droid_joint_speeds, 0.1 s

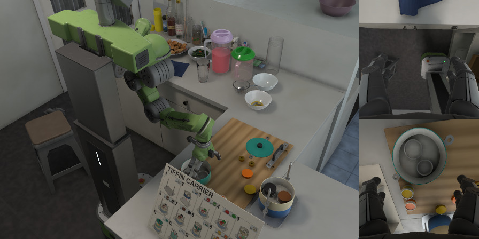R joints 97 -55 85 85 116 153 22, 44 -466 106, 0 0 -100, 100 -7 0, 126, tips 19 -85 140, 18 84 140, -18 85 140, -18 -85 140. L joints 10 -25 90 52 70 -160 150, 457 263 152, 0 0 -100, 0 -100 0, 126, tips 18 74 147, 18 -74 147, -18 -74 147, -18 74 147. Torso joints 700. Base. Camera -739 -1059 1253, 55 51 -66, 64 -76 -5

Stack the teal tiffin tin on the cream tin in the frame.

[-0.04, -0.04, -0.01, 0.06, -0.01, 0.00, 0.03, 0.00, 0.000, 0.000, 0.000, 0.000, 0.000, 0.000, 0.000, 0.000, 0.000, 0.000, 0.000, 0.000, 0.02, 0.07, -0.06, -0.03, 0.00, 0.01, -0.03, 0.00, 0.000, 0.000, 0.000, 0.000, 0.000, 0.000, 0.000, 0.000, 0.000, 0.000, 0.000, 0.000, 0.000, 0.159, 0.093, -0.35]
